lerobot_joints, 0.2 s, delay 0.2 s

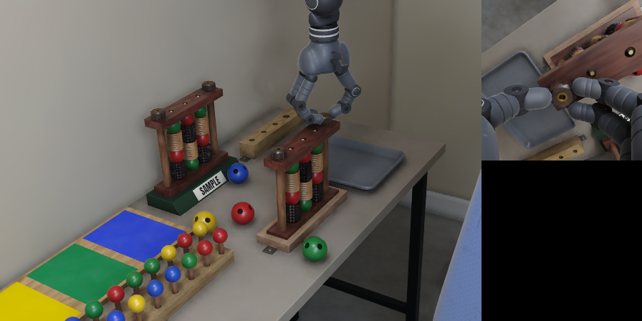R joints 131 38 -116 125 -73 25 111, 610 -165 207, 1 0 -100, 45 89 0, 20, tips 0 -23 159, 15 20 161, -15 19 161. Torso joints 520. Base. Camera -247 945 840, 63 -62 -46, -73 -68 -7
{"j1.pos": 130.8, "j2.pos": 37.8, "j3.pos": -115.6, "j4.pos": 125.3, "j5.pos": -72.5, "j6.pos": 25.4, "j7.pos": 110.9, "grip.pos": 13, "thumb_x.pos": 0.0, "thumb_y.pos": -22.9, "thumb_z.pos": 158.7, "index_x.pos": 15.2, "index_y.pos": 20.5, "index_z.pos": 160.7, "middle_x.pos": -15.2, "middle_y.pos": 19.1, "middle_z.pos": 160.6, "t1.pos": 520.0, "forward.pos": 0.0, "left.pos": 0.0, "turn_left.pos": 0.0}

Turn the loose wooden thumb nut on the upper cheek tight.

{"j1.pos": 129.4, "j2.pos": 38.3, "j3.pos": -113.6, "j4.pos": 125.2, "j5.pos": -74.4, "j6.pos": 25.2, "j7.pos": 154.9, "grip.pos": 3, "thumb_x.pos": 0.0, "thumb_y.pos": -5.1, "thumb_z.pos": 148.5, "index_x.pos": 15.2, "index_y.pos": 3.5, "index_z.pos": 152.4, "middle_x.pos": -15.2, "middle_y.pos": 3.1, "middle_z.pos": 151.4, "t1.pos": 518.2, "forward.pos": 0.0, "left.pos": 0.0, "turn_left.pos": 0.0}
